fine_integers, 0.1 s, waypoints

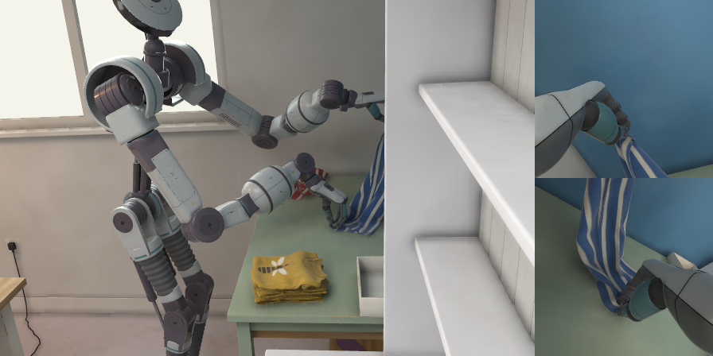R 617 144 802, 1 -1 -100, 99 -17 1, 0, tips 21 46 155, 30 64 155, 6 63 155. L 822 286 1150, 55 18 -81, -77 -25 -58, 0, tips 18 -49 153, 29 -63 155, 6 -65 154. Base. Camera 907 -1690 1685, -26 90 -35, 96 26 -7
61671,14419,80170,23930,20226,28,0,2074,4640,15467,2994,6407,15537,597,6316,15478,82173,28577,114996,-20998,15243,-4856,0,1822,-4945,15279,2923,-6336,15507,586,-6470,15422,0,0,0

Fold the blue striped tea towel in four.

61639,14320,79828,23957,20233,176,0,2570,8288,13881,2801,3969,14426,671,5266,14909,82221,28632,115077,-20996,15243,-4859,0,2509,-7906,13930,2858,-4050,14452,686,-5605,14978,-17,9,2
